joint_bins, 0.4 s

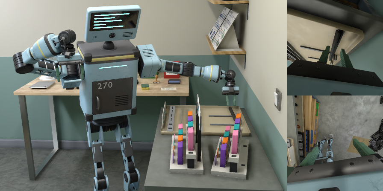R joints 134 56 -84 106 116 -115 56, 380 -299 410, 0 -1 -100, 0 -100 1, 110. L joints -24 69 47 39 -74 83 -94, 187 809 55, 47 -23 -85, 43 90 0, 34. Torso joints 491. Base. Camera 2182 -577 833, -90 33 -28, 36 93 -3

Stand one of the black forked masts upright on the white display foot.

128 128 128 128 128 128 128 255 144 127 109 117 129 124 120 80 128 128 128 128
